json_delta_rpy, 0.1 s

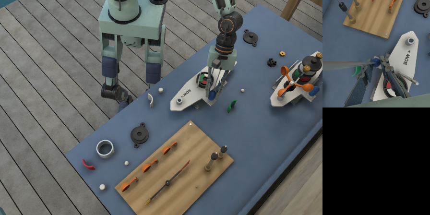R 351 428 103, 41 -2 -91, -4 -100 0, 23. Base. Camera 926 315 1004, -46 -8 -88, -17 99 0

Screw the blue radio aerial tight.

{"arm": {"position": {"x": 0.5, "y": 0.8, "z": 0.5}, "rotation": {"roll": -0.2, "pitch": 0.0, "yaw": -12.2}, "grip": 0.09}}
